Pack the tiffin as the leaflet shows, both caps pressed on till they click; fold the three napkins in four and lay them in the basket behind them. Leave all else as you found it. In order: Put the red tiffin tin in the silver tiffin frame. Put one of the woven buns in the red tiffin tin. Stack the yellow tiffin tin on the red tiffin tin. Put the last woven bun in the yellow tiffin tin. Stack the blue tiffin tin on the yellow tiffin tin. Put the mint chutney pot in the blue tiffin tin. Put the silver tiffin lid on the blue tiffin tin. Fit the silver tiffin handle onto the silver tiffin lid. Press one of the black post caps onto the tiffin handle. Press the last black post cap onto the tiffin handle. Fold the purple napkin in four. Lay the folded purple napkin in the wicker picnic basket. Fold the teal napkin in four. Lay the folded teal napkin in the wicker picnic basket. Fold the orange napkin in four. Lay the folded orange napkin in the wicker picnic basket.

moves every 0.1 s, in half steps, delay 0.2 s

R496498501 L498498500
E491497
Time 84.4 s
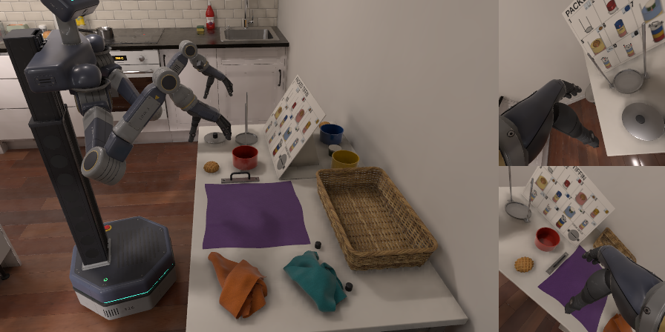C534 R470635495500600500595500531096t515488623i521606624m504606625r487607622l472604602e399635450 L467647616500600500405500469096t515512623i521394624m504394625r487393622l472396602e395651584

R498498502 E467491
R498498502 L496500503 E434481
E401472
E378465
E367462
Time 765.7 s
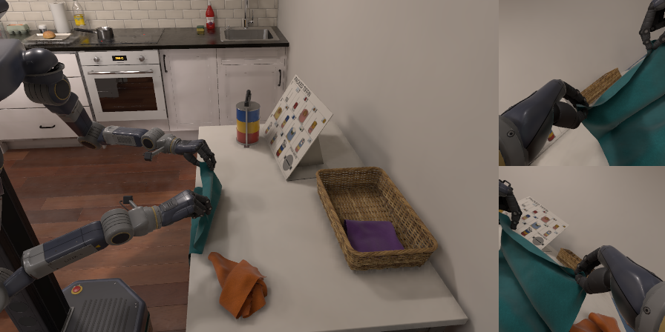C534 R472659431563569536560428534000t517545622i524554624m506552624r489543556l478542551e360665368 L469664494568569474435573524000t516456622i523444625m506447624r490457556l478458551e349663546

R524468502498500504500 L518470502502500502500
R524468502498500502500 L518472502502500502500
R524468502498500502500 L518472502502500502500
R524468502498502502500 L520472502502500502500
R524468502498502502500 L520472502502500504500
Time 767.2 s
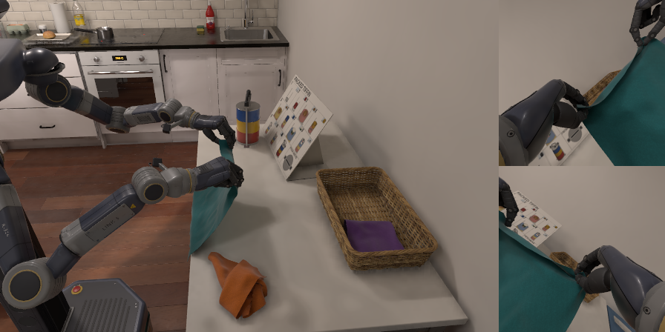C534 R493636433556577532566436538000t517545622i524554624m506552624r489543556l478542551e392648363 L486643495561576477429565526000t516456622i523444625m506447624r490457556l478458551e374649554

hold
hold
hold
hold
hold
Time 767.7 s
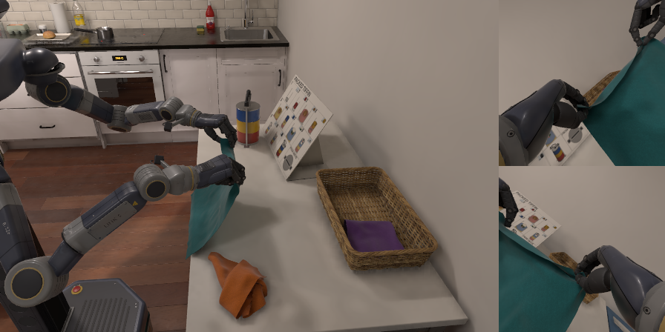C534 R494635433556577532566436538000t517545622i524554624m506552624r489543556l478542551e394648363 L487642495561576477428565526000t516456622i523444625m506447624r490457556l478458551e375648554

hold
R498502500 L498500500
R498506500500500502500 L498504500
R500512500 L500510500
R500516500 L502514500502500502500
R498524498500500502500 L502520500
R498528498 L500524500502500502500
R500530498498502502500 L500526500502500502500
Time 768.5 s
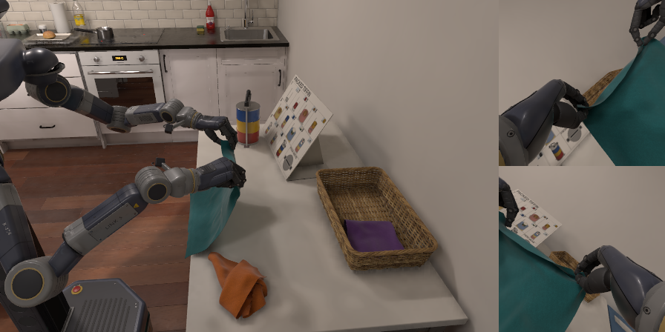C534 R494638433555577532567436539000t517545622i524554624m506552624r489543556l478542551e393648364 L487645495560577478428564526000t516456622i523444625m506447624r490457556l478458551e375649553

R498530500 L500526500502500502500
R496530502498500502500 L498528500502500502500
R494530497 L494528499
R490528497 L492528499
R484528499 L490528499
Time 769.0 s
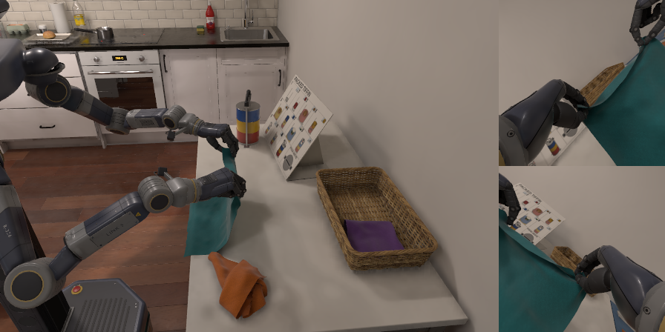C534 R495646433554579530568438539000t517545622i524554624m506552624r489543556l478542551e390652365 L488652495558578479427562527000t516456622i523444625m506447624r490457556l478458551e374650552

R480526498 L488526501
R480526498e478512498 L486524501
R478524498502500498500 L484522499498500498500
R478524498 L482520498
R478522498502500496500 L480520500498500496500
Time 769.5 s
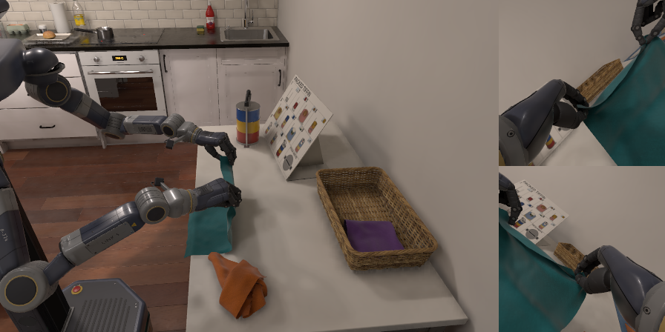C534 R491654433554579530568438539000t517545622i524554624m506552624r489543556l478542551e384656366 L485660495558578479427562527000t516456622i523444625m506447624r490457556l478458551e370654550

R476520498502500496500 L480520500
R474522498502500496500 L478518498498500496500
R474522496502500496500 L474516498499500494500
R472520497502500496500 L472516497
R470518497502500496500 L470516497498500496500
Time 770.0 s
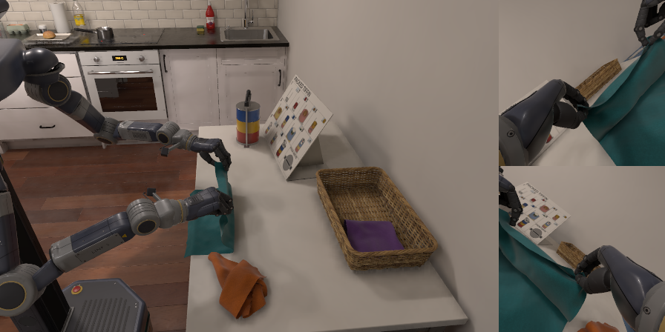C534 R485661432556576532566435537000t517545622i524554624m506552624r489543556l478542551e375661367 L481666495561576478429565526000t516456622i523444625m506447624r490457556l478458551e362659548

R468518497502500496500 L470514497498500496500
R468516497502500496500 L468514497498500496500
R474514498 L472510499
R478510498500498498500 L476506500500500498500
R484506499 L484504499
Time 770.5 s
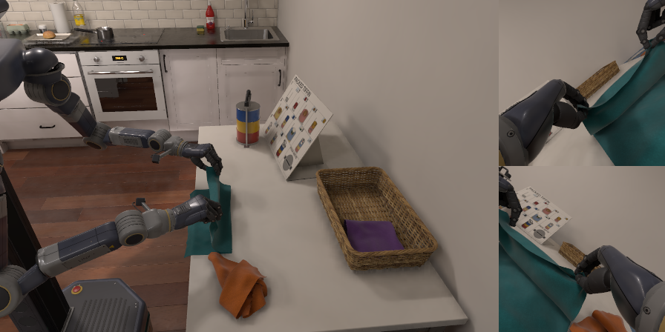C534 R477666431560573534564432535000t517545622i524554624m506552624r489543556l478542551e364665369 L473670494564573477432569525000t516456622i523444625m506447624r490457556l478458551e352663545

R490504497 L490502499
R494502499500500500500 L494500499
L496498500498500500500
R498498500
hold
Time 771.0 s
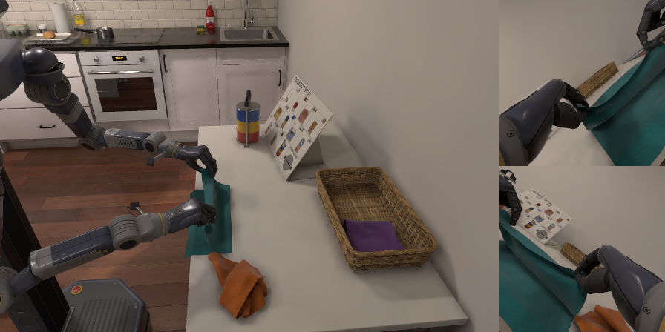C534 R474668431560572534563431536000t517545622i524554624m506552624r489543556l478542551e360665368 L469671494565572477432569525000t516456622i523444625m506447624r490457556l478458551e348664544

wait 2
R496500500 L498500500
R494502497502500498500 L496502500500500498500
R492506497 L492506499
R490510497500500496500 L490508499498500496500
R486512497503500494500 L488510497499500494500
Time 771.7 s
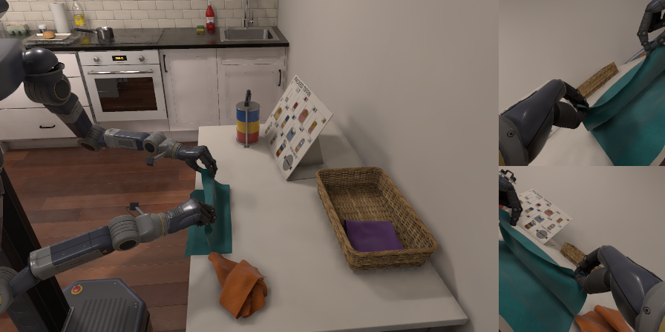C534 R474668431560572535562430535000t517545622i524554624m506552624r489543556l478542551e360665368 L469672494566572476433570525000t516456622i523444625m506447624r490457556l478458551e348664544

R482514496503500494500 L484514497499500494500
R482516496503500494500 L484514497499500494500
R482516496504500496500 L484514499499500494500
R482516496504500496500 L484514499498502496500
R480516496503500494500 L484514499498502496500
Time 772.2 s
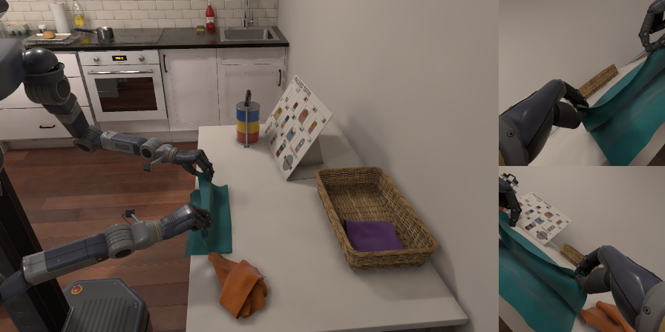C534 R471671430564568536559427534000t517545622i524554624m506552624r489543556l478542551e357662363 L466675493569568475436573524000t516456622i523444625m506447624r490457556l478458551e344665543

R480516496503500494500 L486514499497500494500
R482518496503500494500 L486514497497500494500
R482518496503500494500 L486514497499500494500
R482516496503500494500 L486514499499500494500
R480516496505500494500 L484512499499500494500
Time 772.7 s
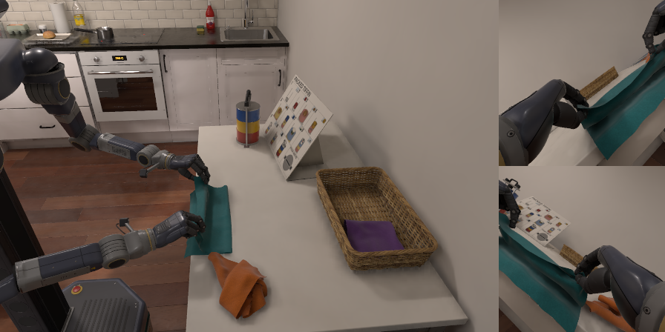C534 R466676429567564538555423531000t517545622i524554624m506552624r489543556l478542551e355657355 L463679492572564473440577522000t516456622i523444625m506447624r490457556l478458551e340664544

R480516496 L484512499498500496500
R482516498502500496500 L486512499498500496500
R482516498503500494500 L486512499499500494500
R482516498503500494500 L486512501499500494500
R482516498503500494500 L486512499498500496500
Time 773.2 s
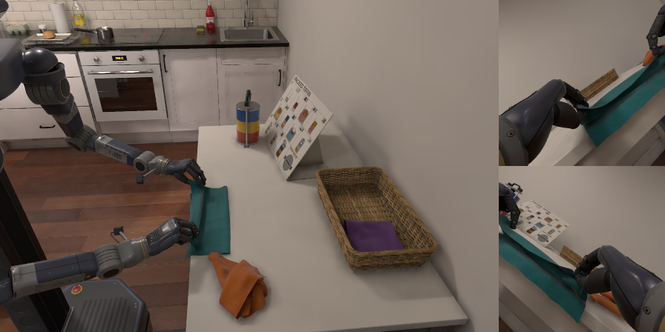C534 R461681429570559540552419529000t517545622i524554624m506552624r489543556l478542551e355654352 L459682492576559472444580521000t516456622i523444625m506447624r490457556l478458551e337664544

R480516498 L486514501498500496500
R480516498502498496500 L486512501497500494500
R484512499502498496500 L488510501
R488508501502500496500 L492508499498500498500
R492506499 L494504499500500498500
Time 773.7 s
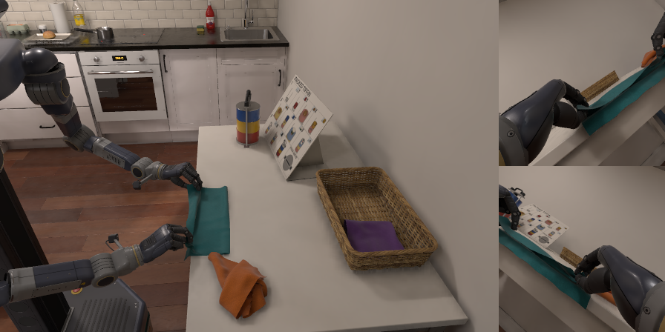C534 R457685428573555542548416527000t517545622i524554624m506552624r489543556l478542551e354653350 L456686492579555471449584519000t516456622i523444625m506447624r490457556l478458551e334664544

R494504499 L496502500500500498500
L496500500
hold
R498498500500500498500
hold
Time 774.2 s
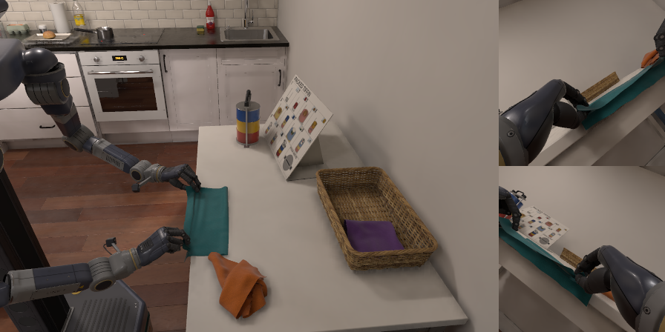C534 R455687428573553542546415526000t517545622i524554624m506552624r489543556l478542551e354653351 L455687491580553471450585519000t516456622i523444625m506447624r490457556l478458551e334664544

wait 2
L498498502
L498496502t501488495
R498496502t500509497i498495499m500496498r500499502l500499501 L498494500t500492497i499507497m500503498r500501502l500501501
R498494502t499498500i499501500m500503500r500499504l501498505 L498492500t499503501i500501499m500497501r500501504l501501503
R498492502t498491502i500504501m501506501r501497507l501497506 L498492500t499510503i500497500m500494502r500502508l501503506
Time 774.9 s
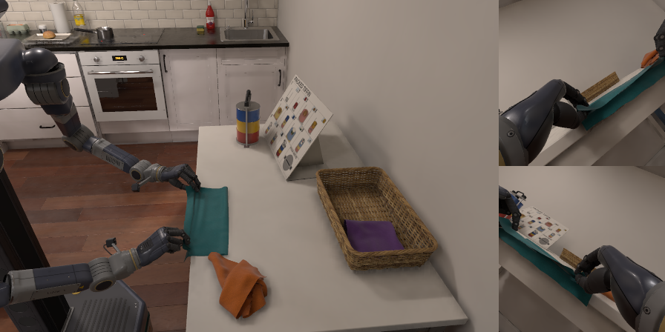C534 R455687428574553542546415526000t517545622i524554624m506552624r489543556l478542551e354653351 L455687492580553471450585519000t516456622i523444625m506447624r490457556l478458551e334664544

R498492500t498490502i500505501m501507502r500498507l501498506 L498490500t499512503i500495500m500492502r500501505l501502507
R498494500t499489501i500506500m501508501r500499505 L496490500t499512502i500494501m500493501
R498494500t499494500i500504500m500504500r500500502 L494492499t500505500m500496500r500500502
R496494502t500495500i500504500m500504500r500500502l500500502 L492494499t500505500i500496500m500496500r500500502l500500501
R494494499t500496500i500504500m500503500 L490496499t500502500r500500502l500500501
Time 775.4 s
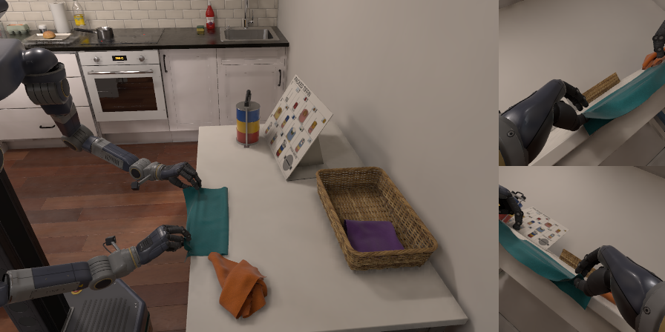C534 R455685428574553542546415526010t515535624i523560625m507560625r490540564l479539558e353653350 L455685491580553471450585519013t515467625i524439625m506439626r490459563l479461558e333663544

R492496499t500496500i500504500m500504500 L490496501t500505500i500495500m500495500r500500502
R492498497t500496500i500504500m500504500 L488498501t500503500i500497500m500497500
R492498497t500496500i500504500m500504500 L488498501t500506500i500495500m500495500
R492498497t500496500i500504500m500504500 L488498503t500503500i500497500m500497500
R490498497t500496500i500504500m500504500e501492492 L484498503t500504500i500496500m500496500
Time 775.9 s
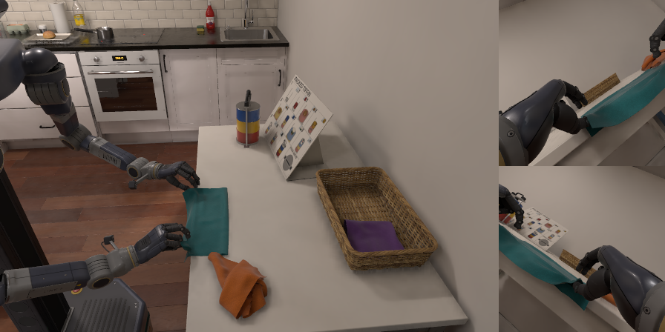C534 R454684428574553542546415526023t515528624i523566625m507566625r490540566l478539560e352652350 L452684491580553471450585519025t515473624i524433625m506433625r490460566l479461560e331663544

R486498497t500496500i500504500m500504500 L480500502t500503500i500497500m500497500e494488518
R484500497 L480502502t500504500i500497500m500497500e496486522
R484500495t500496500i500503500m500504500 L480502504i500497500m500497500e493488515
R482500494 L480500504t500503500i500497500m500497500
R482500494500500502500t500496500i500503500m500503500 L480500502t500503500i500497500m500497500
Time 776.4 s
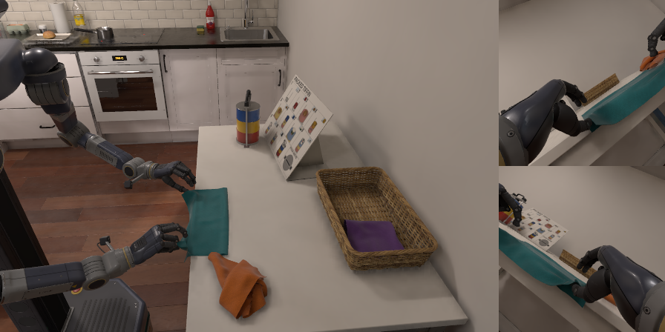C534 R451684427574553542546415526035t515522624i524572625m507572625r490540566l478539560e351651348 L448684492580553471450585519035t515478624i524428625m506428625r490460566l479461560e329661547

R482500494 L480502502e495488516
R482498494t500497500i500503500m500503500 L480502502t500503500i500497500m500498500
R482498496 L480500498i500498500m500498500
R480498496t501497500i500503500m500503500e499486488 L480500498t500503500i500497500m500497500e497488514
R482494494e503482484 L480502498e500486518
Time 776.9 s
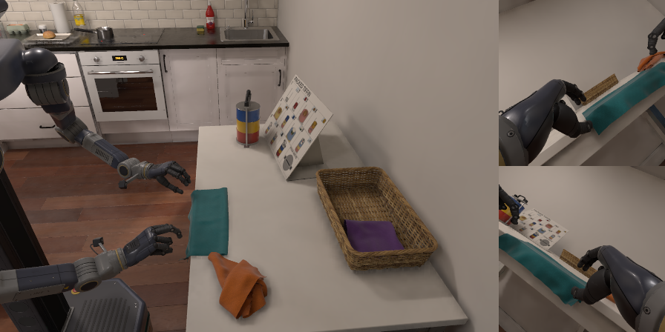C534 R447684426573553542547415526043t514518624i524576625m507576625r490540566l478539560e348649347 L443685493580553471450585519043t515482624i524424625m506424626r490460566l479461560e326658551

R482494496i500502500e503484486 L482502498t501502500m500498500
R484496497e503486488 L482502498i500499500
R486496497t500499500i500501500m500501500e503488490 L484500499t500501500i500499500e501490512
R490496497 L488498499t500501500
R494498499 L492500499
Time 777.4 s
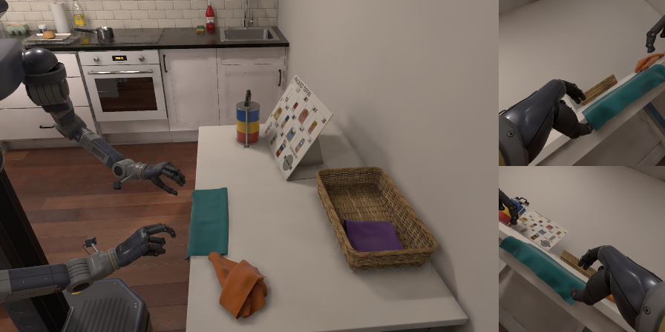C534 R442684425573553542547415526049t515515624i524579625m507579625r490540566l478539560e348645343 L438685492580553471450585519049t515485624i524421625m506421626r490460566l479461560e324655553

R496500500
hold
hold
hold
hold
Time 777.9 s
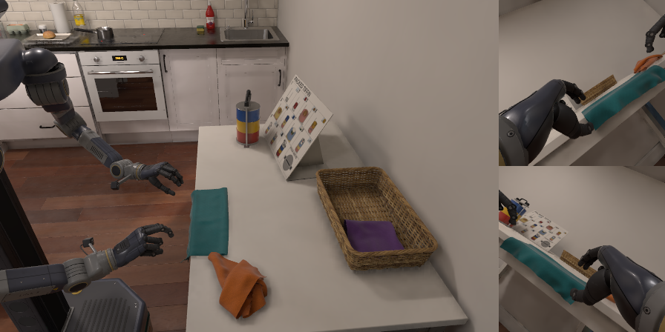C534 R441683424573553542547415526050t515514624i524579625m507580625r490540566l478539560e347644343 L437685492580553471450585519050t515486624i524420625m506421626r490460566l479461560e324654555

hold
hold
hold
hold
R500494500498498500500 L498500496498502498500t500501500m500499500e513496509
R504488500496496504500t500499500i500501500m499501500 L499502492t500502500i500498500m500498500e517498510
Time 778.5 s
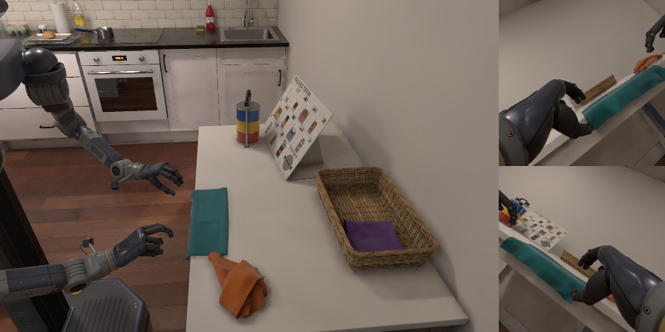C534 R441683424573553542547415526050t515514624i524579625m507580625r490540566l478539560e347644343 L437685492580553471450585519050t515486624i524420625m506421626r490460566l479461560e324654555

R510478501491492509500 L501504486500500498500e516504499
R516470499489488513500t500498500i500502500m500501500 L504504478498498496500t500503500i500497500m500498500e517512491
R518462500485484515500i500501500 L505508470498498496500t500502500e525514490
R522458500482482516500i500501500m500501500 L505510468498500496500t500503500i500497500m500497500e529514493
R524460504482482516500 L505510468498500496500i500498500e531514491
